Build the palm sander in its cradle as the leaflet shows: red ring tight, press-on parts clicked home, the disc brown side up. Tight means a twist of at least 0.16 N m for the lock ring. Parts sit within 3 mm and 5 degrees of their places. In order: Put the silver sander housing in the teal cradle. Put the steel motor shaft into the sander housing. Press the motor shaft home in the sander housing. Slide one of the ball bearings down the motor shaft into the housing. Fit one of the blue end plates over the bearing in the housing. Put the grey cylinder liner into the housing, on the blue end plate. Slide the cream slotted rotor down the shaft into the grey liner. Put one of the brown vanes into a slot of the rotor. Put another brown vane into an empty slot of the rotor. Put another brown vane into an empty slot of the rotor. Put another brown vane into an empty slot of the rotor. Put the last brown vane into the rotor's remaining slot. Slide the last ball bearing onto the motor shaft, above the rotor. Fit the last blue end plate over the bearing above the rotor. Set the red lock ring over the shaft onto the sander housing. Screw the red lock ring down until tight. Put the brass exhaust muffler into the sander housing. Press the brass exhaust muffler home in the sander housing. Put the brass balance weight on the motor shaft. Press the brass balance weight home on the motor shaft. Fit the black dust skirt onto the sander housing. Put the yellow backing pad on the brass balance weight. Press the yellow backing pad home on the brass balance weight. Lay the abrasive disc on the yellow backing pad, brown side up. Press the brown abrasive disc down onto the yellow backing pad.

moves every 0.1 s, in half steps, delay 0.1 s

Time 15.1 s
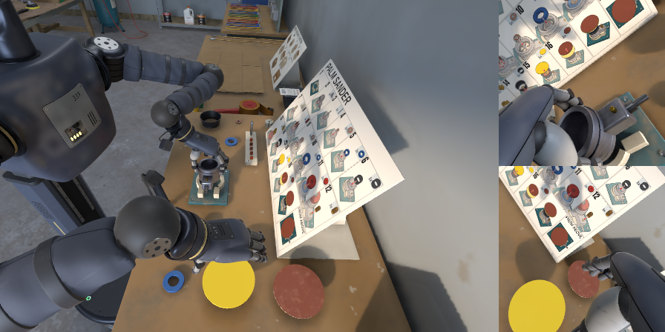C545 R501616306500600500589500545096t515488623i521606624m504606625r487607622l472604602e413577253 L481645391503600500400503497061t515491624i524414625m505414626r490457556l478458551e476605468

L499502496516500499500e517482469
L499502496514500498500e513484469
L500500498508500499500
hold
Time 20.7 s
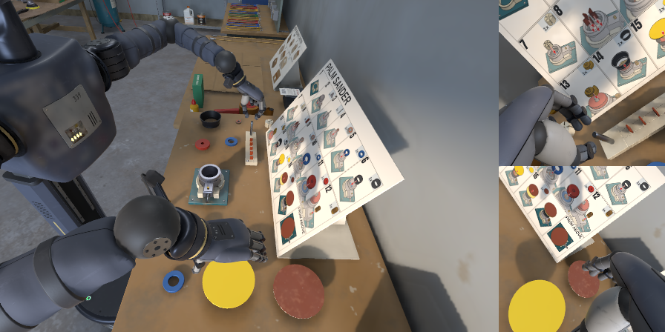C545 R501616306500600500589500545096t515488623i521606624m504606625r487607622l472604602e413577253 L516638460500600500400500502022t515471625i524435625m506435625r490460566l479461559e432582516

L502534498
L500534498
L500524500
L500514500
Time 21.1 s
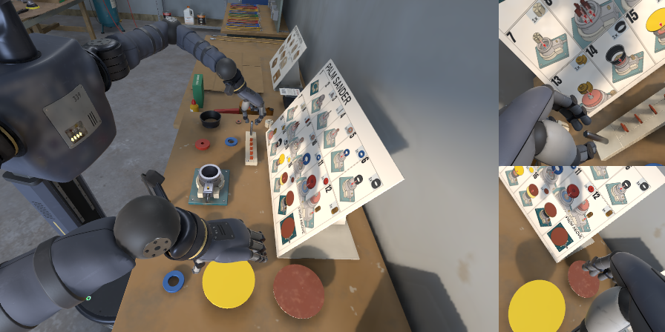C545 R502616306500600500589500545096t515488623i521606624m504606625r487607622l472604602e413577253 L516644460500600500400500502022t515471625i524435625m506435625r490460566l479461559e433582515

hold
hold
hold
Lt500494500i500505500m500505500
hold
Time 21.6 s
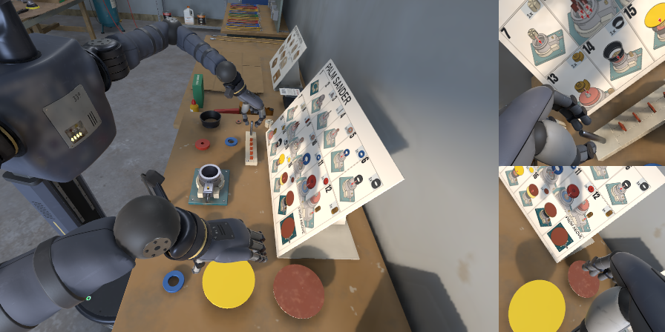C545 R502616306500600500589500545096t515488623i521606624m504606625r487607622l472604602e413577253 L516645460500600500400500502017t515469625i524437625m506437625r490460566l479461559e434582515

Lt500494500i500505500m500505500
Lt500495500i500505500m500505500
Lt500495500i500505500m500505500
Lt500495500i500505500m500505500
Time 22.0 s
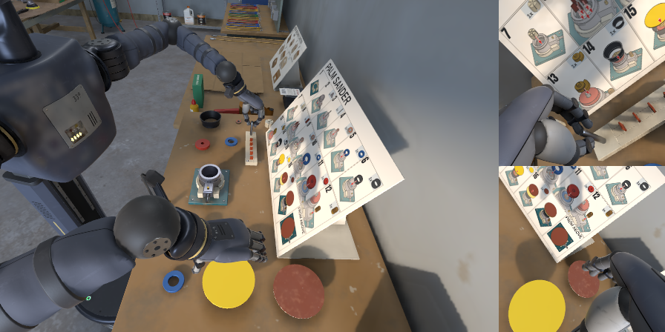C545 R502616306500600500589500545096t515488623i521606624m504606625r487607622l472604602e413577253 L516645460500600500400500502006t515463625i524442626m506442625r490460566l479461559e434582515

Lt500495500i500505500m500505500
Lt500498500i500503500m500501500
Lt501494498i499502499m500502499r500500499
Lt501490496i499503498m500503498r500500497l500500497
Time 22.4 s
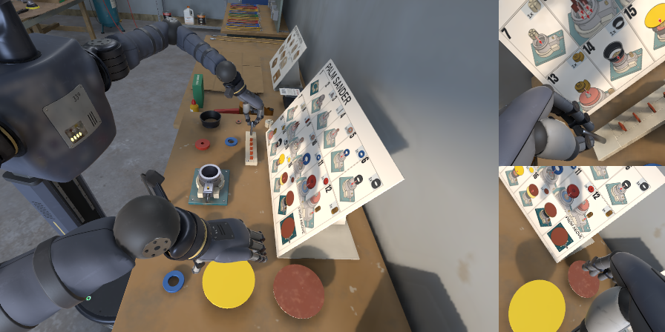C545 R501616306500600500589500545096t515488623i521606624m504606625r487607622l472604602e413577253 L516645460500600500400500502002t515462625i524444626m506444626r490460566l479461559e434582515

L500492500l501500497
L500474500t501490497i499506498m499506498r500500497e496492501
L495452493500504500500r500500497l501499498e494488503
L488432478500510500500l500500498e494488501
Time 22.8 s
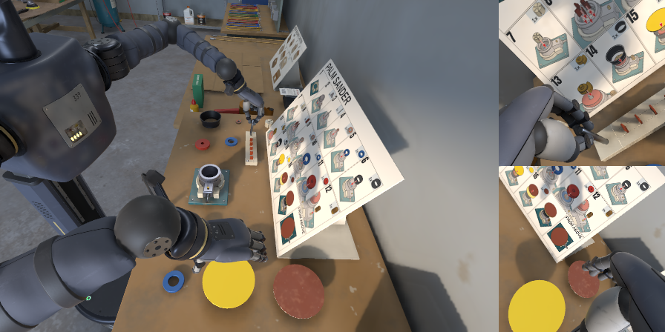C545 R502616306500600500589500545096t515488623i521606624m504606625r487607622l472604602e413576253 L516640459500600500400500503000t515460624i524444626m506446625r490460562l479461556e433581516

L475436449500526500500m500503498r500500497l500500498e500492498
L457460414500544500500i498507498r500500497l500500498e509494494
L445480390500556500500e520488488
L442486384500560500500e534488484
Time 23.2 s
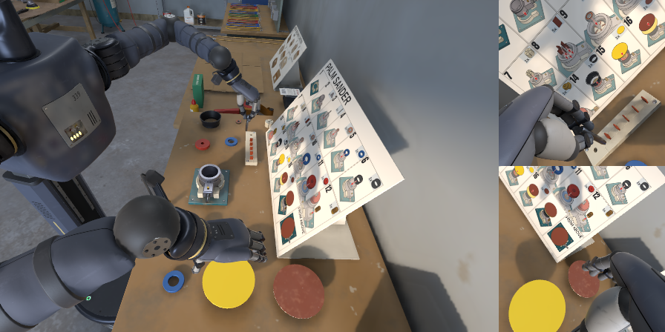C545 R501616306500600500589500545096t515488623i521606624m504606625r487607622l472604602e413577253 L506630440500600501407500537000t515460624i524444626m506447625r490460559l479460553e435579515

L442486384498560500500t500492497r500499498l500499498e541486479
L440490382498560502500e552486473
L442488382498560500500e562482461
L442488382498560500500m500502500r499498499l500499499e568482456
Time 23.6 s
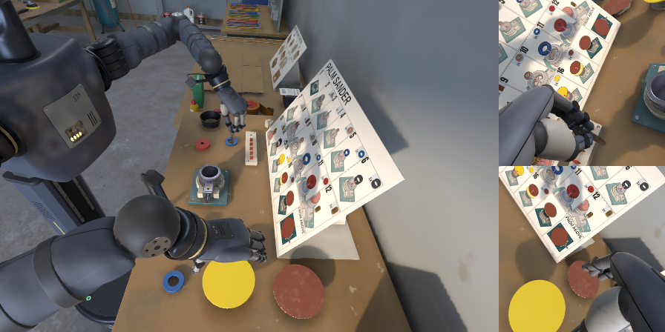C545 R502616306500600500589500545096t515488623i521606624m504606625r487607622l472604602e413577253 L493627414500600500432500574000t515460624i524444626m506447625r491459557l478459552e446576509

L442488382500560500500
L442490382500560502500
L452514407498548502500i499506498m500503498
L473552448498528500500
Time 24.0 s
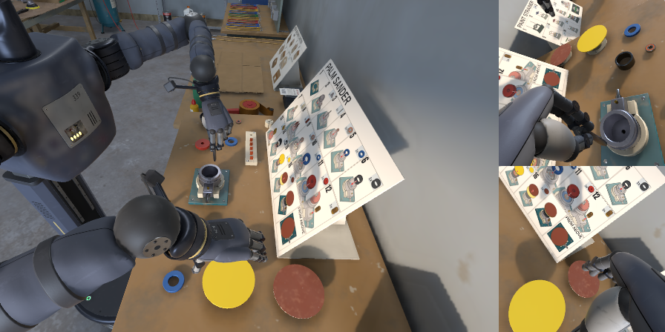C545 R502616306500600500589500545096t515488623i521606624m504606625r487607622l472604602e413577253 L483627394500600501463499593000t515460624i524444626m506447625r490458557l478458551e462573495

L491570481498512500500e519524481
L498558498
L500534502
L500514500
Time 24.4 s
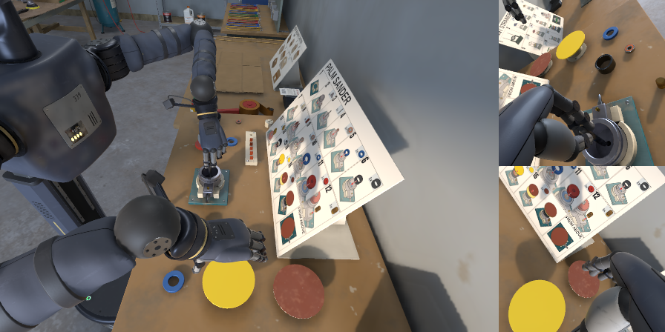C545 R502616306500600500589500545096t515488623i521606624m504606625r487607622l472604602e413577253 L482639392500600500468500595000t515459624i524444626m506447625r490458557l478458551e465577493

hold
hold
hold
L500500502496500501500
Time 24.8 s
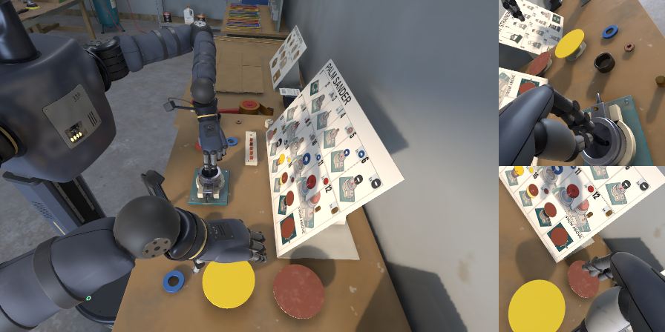C545 R502616306500600500589500545096t515488623i521606624m504606625r487607622l472604602e413577253 L482639391500600500468500595000t515459624i524444626m506447625r490458557l478458551e465578493

L501500504494500501500
L499502504494500501500
L499502504492500501500
L501502504492500503500
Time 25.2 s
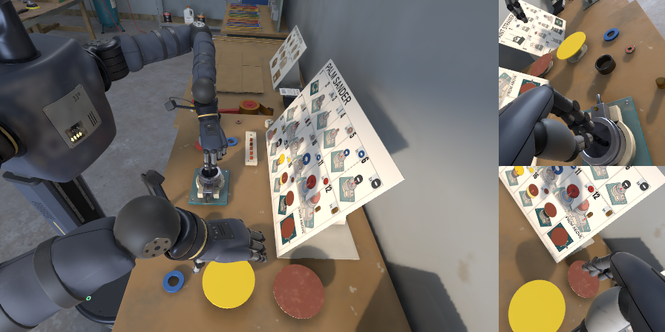C545 R502616306500600500589500545096t515488623i521606624m504606625r487607622l472604602e413577253 L482640392499600495468504595000t515459624i524444626m506447625r490458557l478458551e463579495

L501500504494500503500
L501500504494498501500
L501502504494500501500
L498506502
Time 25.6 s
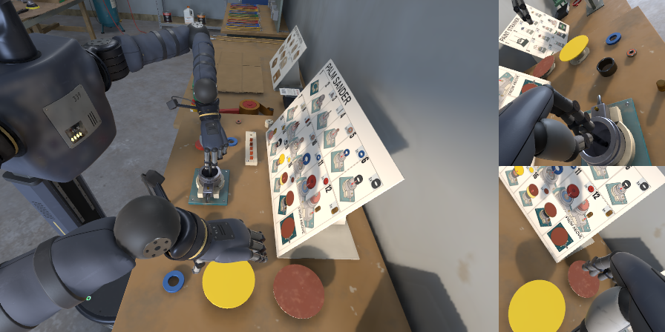C545 R501616306500600500589500545096t515488623i521606624m504606625r487607622l472604602e413577253 L482640393497599490468508594000t515459624i524444626m506447625r490458557l478458551e461580497

L498510502
L500510500
L500508500
L500506500
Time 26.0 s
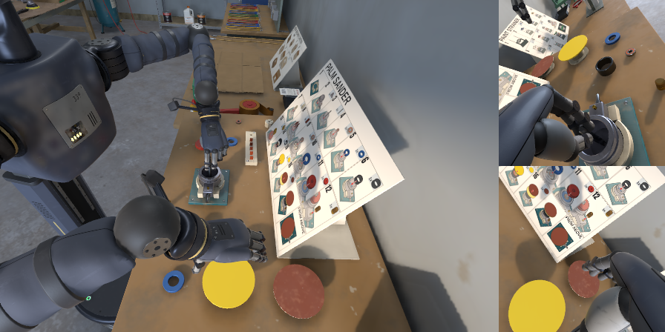C545 R502616306500600500589500545096t515488623i521606624m504606625r487607622l472604602e413577253 L482642393497599490468508594000t515459624i524444626m506447625r490458557l478458551e461581498

hold
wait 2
Lt501493498i499504498m500502499r500500501l500500501
Lt501501499i499499499m500496500r500500502l500500503
Lt500509500i500493499m501490500r500502506l501502506
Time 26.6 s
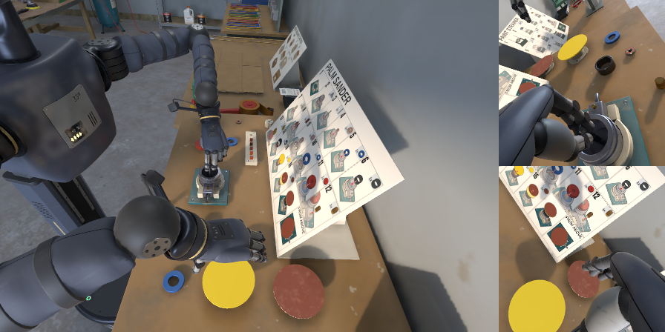C545 R502616306500600500589500545096t515488623i521606624m504606625r487607622l472604602e413577253 L482642393497599490468508594000t515460624i525444626m506446625r490458557l478458552e461581497

Lt500512500i501491499m501489500r500501504l501502506
Lt500511501i500492500m501489501r500503504l501502505
Li499494500m500492501r500502503
Lt500502500i498498500m500497500r500501503
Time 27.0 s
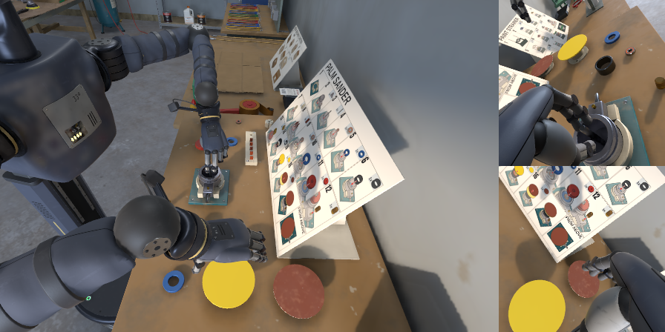C545 R502616306500600500589500545096t515488623i521606624m504606625r487607622l472604602e413577253 L482642393497599490468508594022t515471625i524434625m507433625r490461563l479461559e461581497

Li499500500m500501500l500500501
L500492500i500502500
L500478500r500499501
L501470492502500502500r500499501
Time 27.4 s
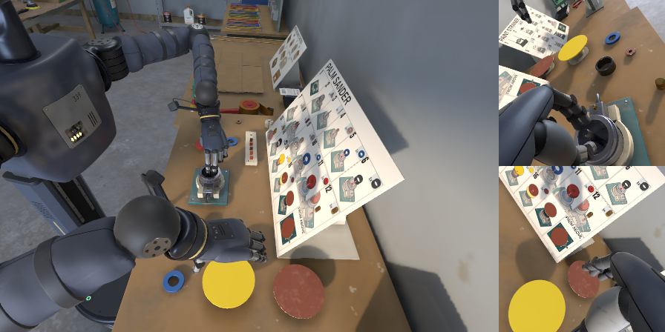C545 R502616306500600500589500545096t515488623i521606624m504606625r487607622l472604602e413577253 L482639393497599490468508594022t515472624i524435625m507434625r490460565l478461559e460581498

L505472479507500503500
L510484472511500504500
L510500474511500504500
L505510483507500503500
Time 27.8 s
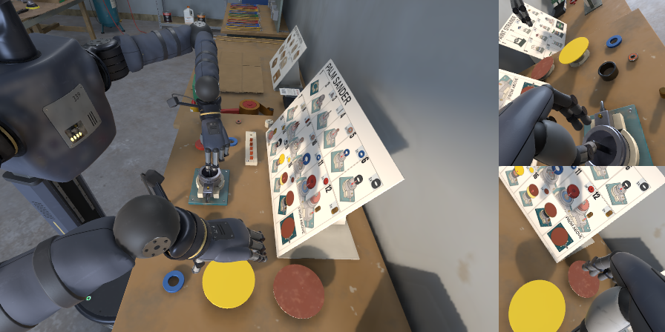C545 R502616306500600500589500545096t515488623i521606624m504606625r487607622l472604602e413577253 L483637387494600497468501595022t515472624i524435625m507434625r490460566l478461559e466578491

L501514494
L500514500
L498516502
L500520502e502498498
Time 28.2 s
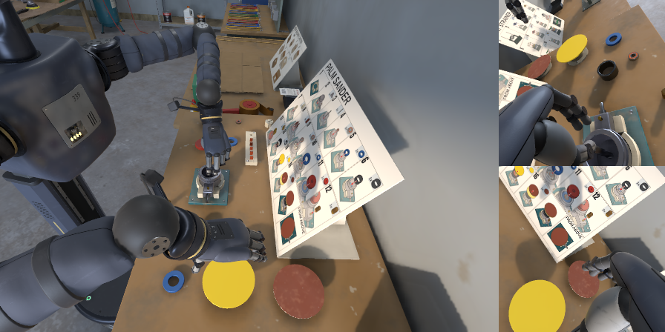C545 R501615306501600500589500545096t515488623i521606624m504606625r487607622l472604602e413577253 L483638387494600497468501595019t515469623i524435625m507434625r490460566l478461559e468578490

Lt499503501e501500496
L500508502t499504501
L500494502
L500480500t500504501
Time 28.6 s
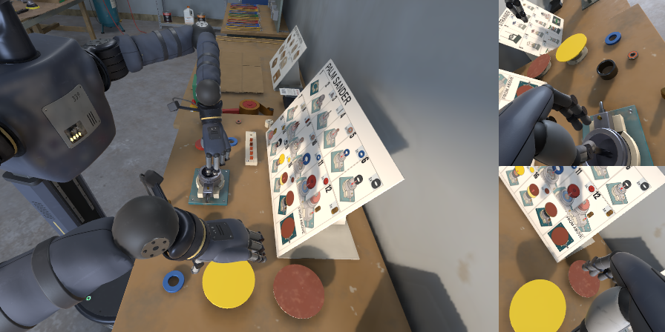C545 R501616306500600500589500545096t515488623i521606624m504606625r487607622l472604602e413577253 L483638387494600498468500595022t514472624i524435625m507434625r490460566l478461559e468577489

L500468500t500501501
L498472500t501499500
L498486500
hold
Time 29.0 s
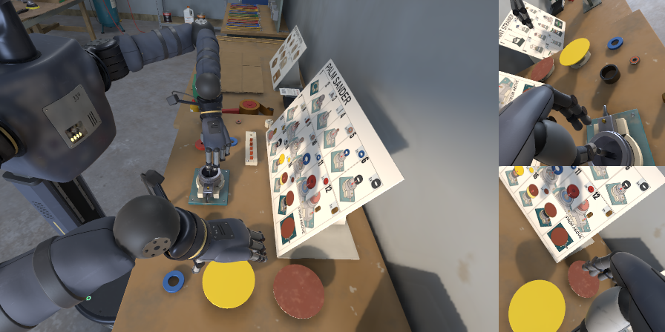C545 R501616306500600500589500545096t515488623i521606624m504606625r487607622l472604602e413577253 L483633387494600498468500595022t515472624i524435625m507434625r490460566l478461559e467575490

hold
hold
Lt500501501i500498501m500501500
Lt500509502i499488503m499507496
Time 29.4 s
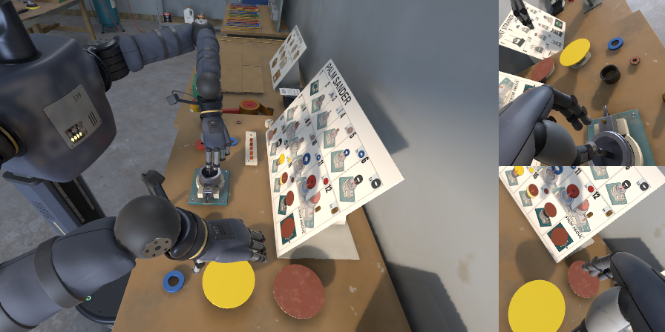C545 R501616306500600500589500545096t515488623i521606624m504606625r487607622l472604602e413577253 L483633387494600498468500595023t515473625i524434626m507435625r490460566l478461559e467575490

Lt499524502i497474502m498519478
Lt500534499i494466499m499520461
Lt500532497i495472496m499514461
Lm500504475
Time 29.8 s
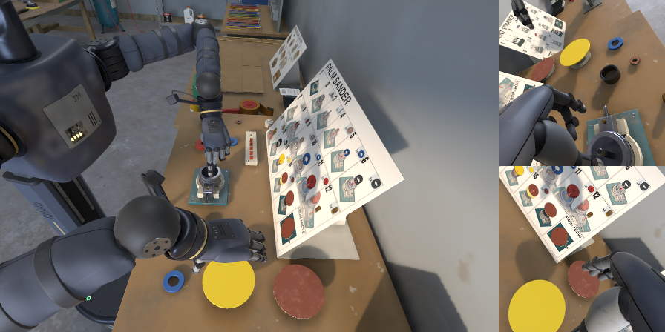C545 R502616306500600500589500545096t515488623i521606624m504606625r487607622l472604602e413577253 L483633387494600498468500595060t515504625i520400626m505456588r490460566l478461559e467575490

Li498494498m501501490
Li497497498m501501494
Li497498499m501500495
hold
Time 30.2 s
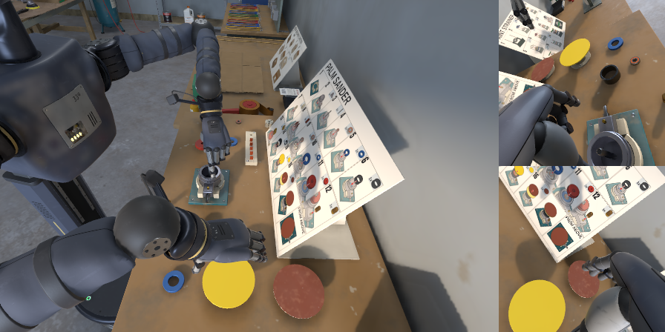C545 R502616306500600500589500545096t515488623i521606624m504606625r487607622l472604602e413577253 L483633387494600498468500595071t515512623i516395624m506457576r490460566l478461559e467575490

hold
hold
L500482502t500486502i500508502
L502468510t500483500i500511502
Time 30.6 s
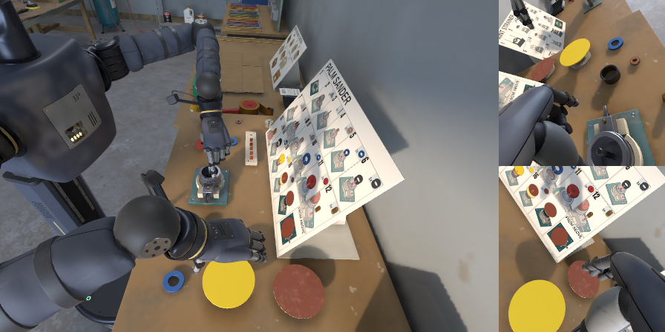C545 R502616306500600500589500545096t515488623i521606624m504606625r487607622l472604602e413577253 L483632387494600498468500595068t515510623i515396624m506457574r490460566l478461560e467575490

L507474541t500485498i500512501
L512492575502500498500t500490492i500512495
L519512602t501489485i500511491e430514568
L522528618t501490486i501513483e415520575
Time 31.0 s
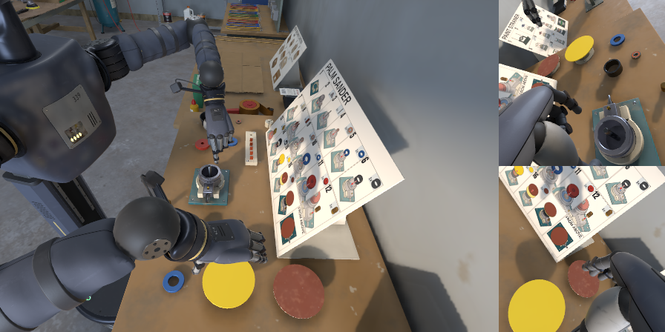C545 R502616306500600500589500545096t515488623i521606624m504606625r487607622l472604602e413577253 L486629402495600498468500595040t515490617i515414621m506457574r490460566l478461560e456576501

L522534622500500498500t501488489i501510486
L522534622502500498500t500493495i501510491
L522534622t500492497i499500502
L522534622502500498500t501486496i501508499m500500497r500500498l501500498
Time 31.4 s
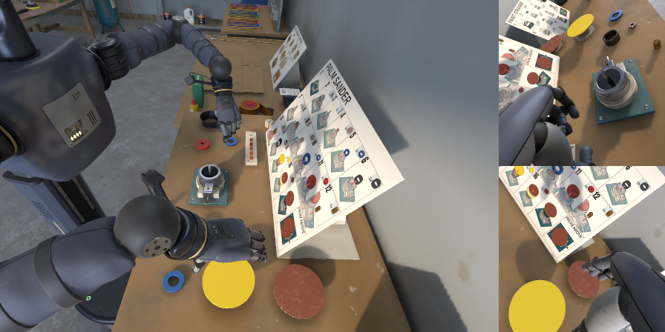C545 R501616306500600500589500545096t515488623i521606624m504606625r487607622l472604602e413577253 L492638432497600498468501595022t516478606i516425610m506457574r490460566l478461559e438581514

L522534622t501500500i500504498m500500499r500501500l501500500
L524534622502500498500t501494499i503514493m500500498r500500498l500500499
L524534622t500507502i500498500m500500502r500500501l500500501
L522534622502502498500
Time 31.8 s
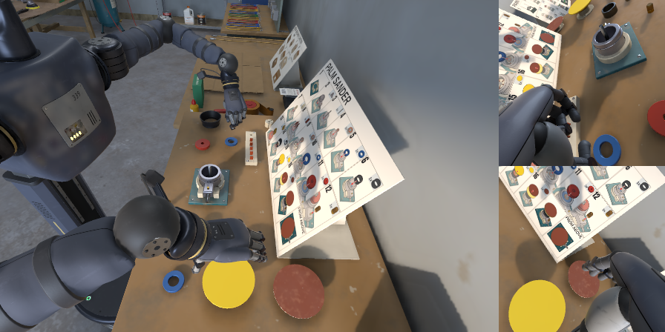C545 R501616306500600500589500545096t515488623i521606624m504606625r487607622l472604602e413577253 L496644455498600498467501594012t517473605i518435605m506457573r490460565l479461559e425582518

L522534622
L522534618504500497500r500500501
L519536604
L516536585
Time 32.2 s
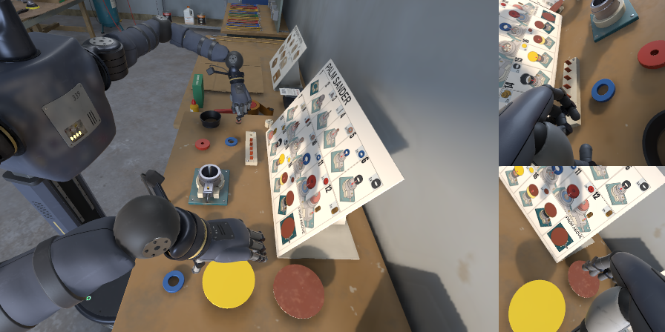C545 R501616306500600500589500545096t515488623i521606624m504606625r487607622l472604602e413577253 L501652480499600499468501595021t517478606i517428608m506457574r490460566l479461559e422582519

L510534549
L505532519
L501520504502500498500
hold
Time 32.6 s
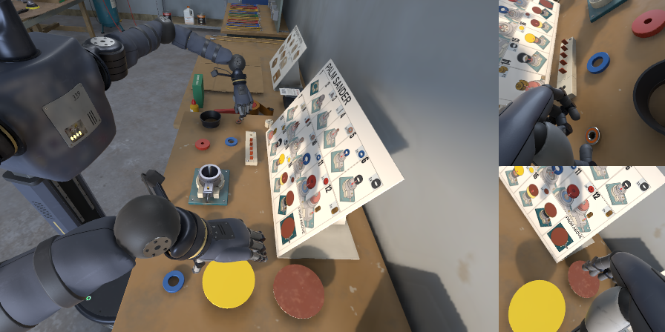C545 R502616306500600500589500545096t515488623i521606624m504606625r487607622l472604602e413577253 L502658487500600500468500595021t517479606i517428608m506457574r490460566l479461559e425583518

hold
hold
L504516497
L504534497
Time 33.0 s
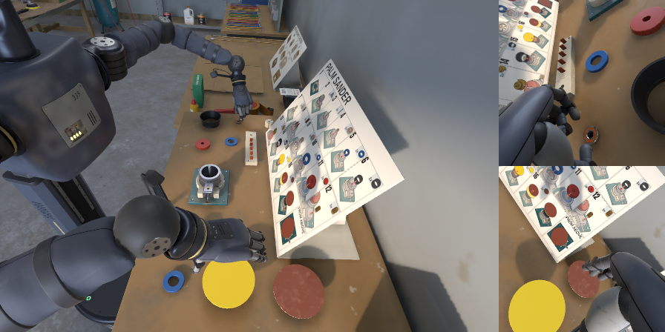C545 R501616306500600500589500545096t515488623i521606624m504606625r487607622l472604602e413577253 L502659487500600500468500595021t517479606i517428608m506457574r490460566l479461559e425583518

L502538498
L502530500
L500518500
hold
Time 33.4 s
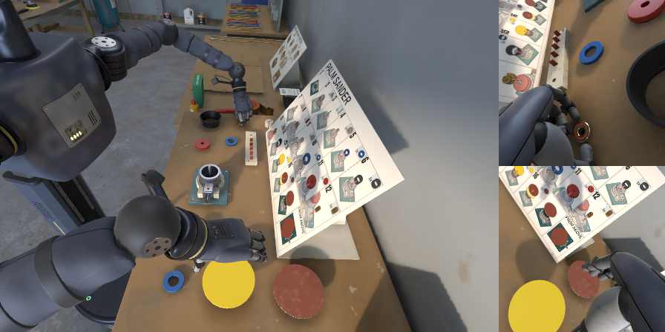C545 R502616306500600500589500545096t515488623i521606624m504606625r487607622l472604602e413577253 L503666486500600500468500595021t517479606i517428607m506457574r490460566l479461559e428584517

hold
hold
Lt500496500i500504500
Lt500495500
Li500504501
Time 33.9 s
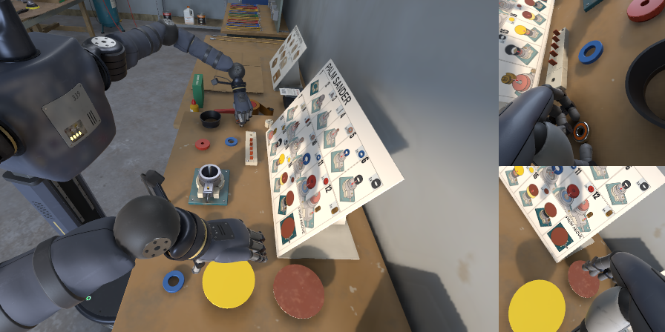C545 R501616306500600500589500545096t515488623i521606624m504606625r487607622l472604602e413577253 L503666486500600500468500595017t517476606i517431607m506457574r490460566l479461559e427584517

Li500504501
Lt500498500i500504501
Li501505500
Lt501497500i501505500
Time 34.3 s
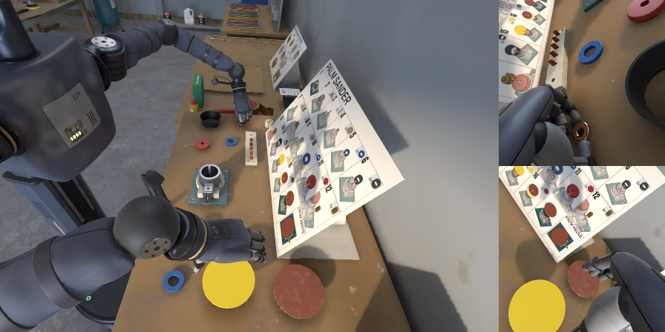C545 R501616306500600500589500545096t515488623i521606624m504606625r487607622l472604602e413577253 L503666486500600500468500595012t517473606i518435608m506457574r490460566l479461559e427584517

Lt500501500i500501500
Lt500499499i500502499m500500499r500500499l500500499
Lt500497498i500503498m500500497r500500497l501500497
L500498502
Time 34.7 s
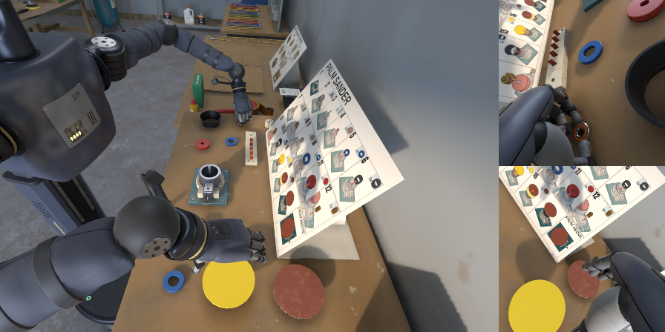C545 R501616306500600500589500545096t515488623i521606624m504606625r487607622l472604602e413577253 L503666486500600500468500595011t517472606i518436607m506456573r490460564l479461558e427584517

L500484500t501496499i501504499m500500497r500500497
L499466496i501505499m500500497r500500497l501500497
L494452477m500500497
L490446451m500500497r500500497
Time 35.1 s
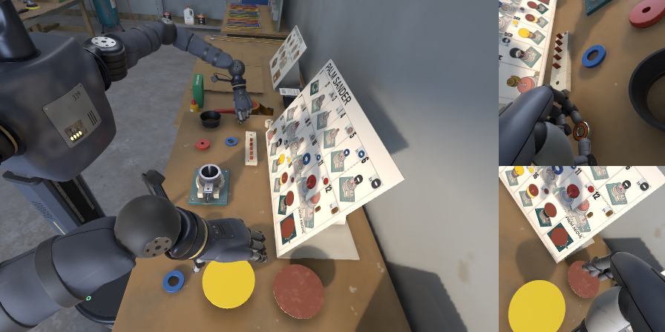C545 R502616306500600500589500545096t515488623i521606624m504606625r487607622l472604602e413577253 L502660485500600500468500595010t518472606i518436608m506456569r490460561l479461555e425583518

L484454417m500500497r500500497l500500498
L478466392
L474472379m500500497r500499497l500499498
L474474379
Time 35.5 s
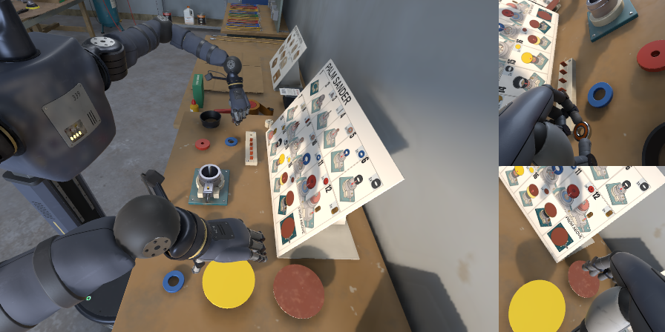C545 R502616306500600500589500545096t515488623i521606624m504606625r487607622l472604602e413577253 L498652463500600500468500595010t518471607i518436608m506456566r490460558l479460553e424583519

L474472379
L474472379m500499498r499499499l500499499
L474474379
L474474381e563498477
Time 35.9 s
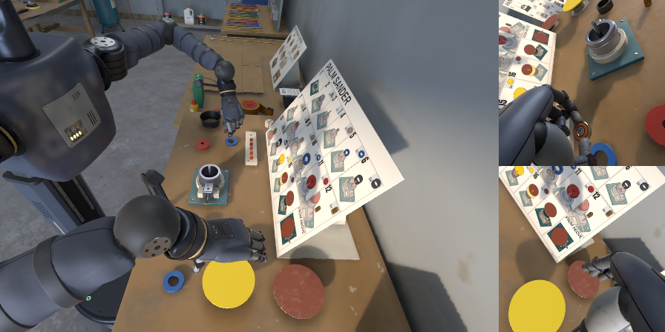C545 R501616306500600500589500545096t515488623i521606624m504606625r487607622l472604602e413577253 L492646437500600500468500595011t518471607i518436608m506456564r490459557l479459551e432584516

L474472381t499497498m500499499r500498499l500499499e572494468
L474472381e580492458
L472474381e586498445
L474474383e589496437
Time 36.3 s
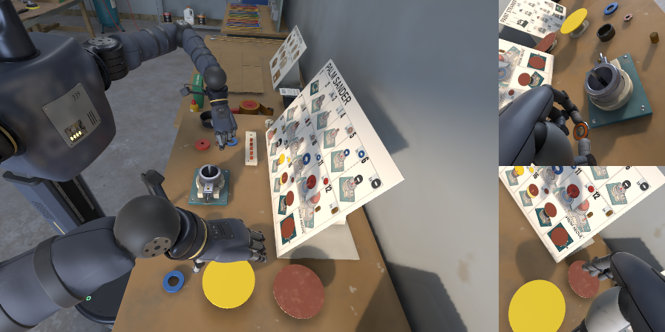C545 R501616306500600500589500545096t515488623i521606624m504606625r487607622l472604602e413577253 L486640411500600500468500595011t517471606i518436608m506455563r490457556l478458551e449582507

L476480394
L482488414
L489506447498500500500
L494520479
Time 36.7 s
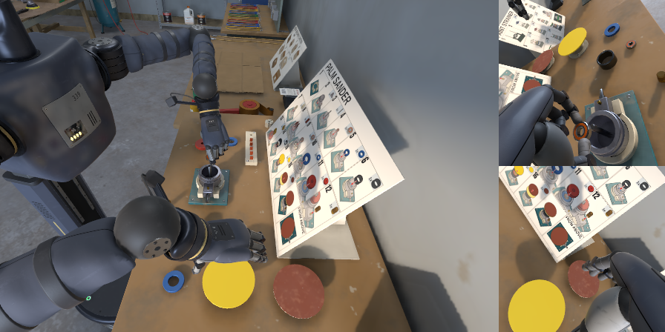C545 R502616306500600500589500545096t515488623i521606624m504606625r487607622l472604602e413577253 L482638392500600500468500595011t517471606i518436608m506455563r490457556l478458551e463583495

L497518496
hold
L500500500
hold
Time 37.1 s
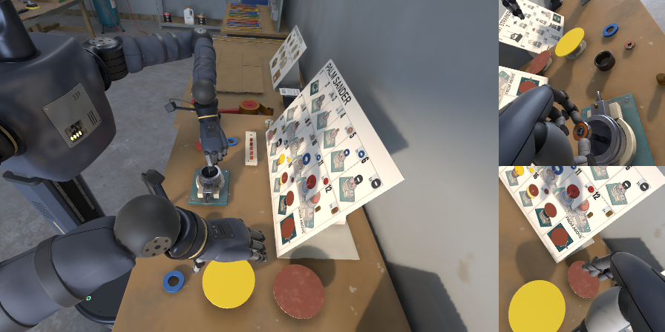C545 R502616306500600500589500545096t515488623i521606624m504606625r487607622l472604602e413577253 L482640392500600500468500595011t517471606i518436608m506455563r490457556l478458551e464584494

hold
L500504500502500500500
L502508500504500501500
L502510498
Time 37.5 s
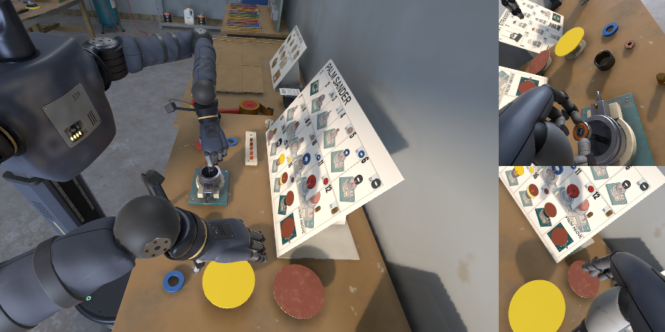C545 R501616306500600500589500545096t515488623i521606624m504606625r487607622l472604602e413577253 L482641392500600501468498595011t517471606i518436608m506455563r490457556l478458551e465584493

L500510498
L498514500
L500516500
L500520500
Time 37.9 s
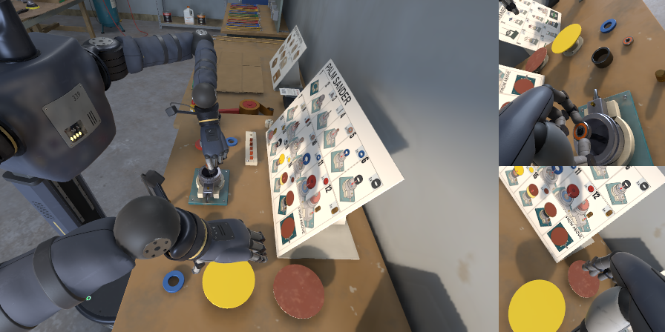C545 R501616306500600500589500545096t515488623i521606624m504606625r487607622l472604602e413577253 L482644392500600502468498595011t517471606i518436608m506455563r490457556l478458551e465585493

L500524500
L500516500
hold
hold
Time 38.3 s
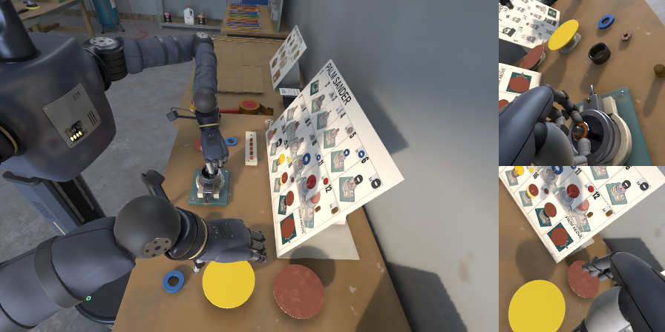C545 R502616306500600500589500545096t515488623i521606624m504606625r487607622l472604602e413577253 L482647392499600502468498595011t517471606i518436608m506455563r490457556l478458551e465587493

Lt500498499i500504499
L500498500t500499500i500501500
L500496500t500501500i500499500
L500494500t500502500i500498500
L500484500t500504501i500497500
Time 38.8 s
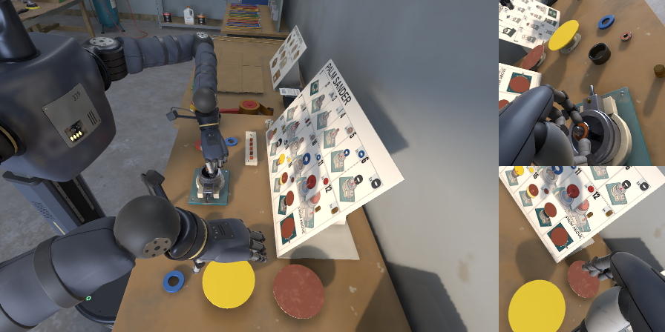C545 R502616306500600500589500545096t515488623i521606624m504606625r487607622l472604602e413577253 L482647392500600501468498595013t517472607i518434608m506455563r490457556l478458551e465587493

L501468504t499506500i499494499m500500501r500500501l500500501
L503454520500504500500t498512502i498487501m500501505r500500503l500502504
L509448539500510500500t497514507i498485507m500502507r500501504l501503504e471470533
L516472572500516500500t498510506m500502507r500502507l500501504e450480551
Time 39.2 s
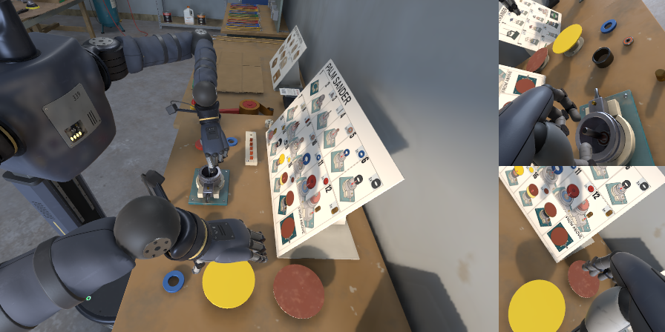C545 R502616306500600500589500545096t515488623i521606624m504606625r487607622l472604602e413577253 L483639394500600501470499595026t516481608i516425609m506455565r490457558l478459553e461582497

L523504600502520500500m500500506r500501504l500500502
L525522613500522500500t500502501m500500505r500499503l500500502
L525524613500524502500r500500502
L525526613502526502500t501501501l500500502
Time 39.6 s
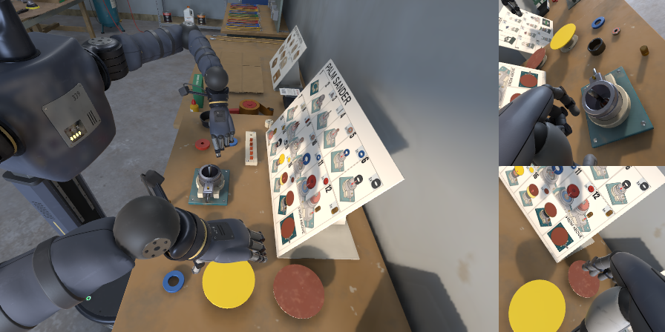C545 R502616306500600500589500545096t515488623i521606624m504606625r487607622l472604602e413577253 L488640419500600502486498599037t514489614i515417615m506457574r490458563l478460556e446583509

L527526611502526500500l500500502
L526526609502526500500r500500502
L524528606502524500500r500501501
L520540582500518500500r500501501l501500501
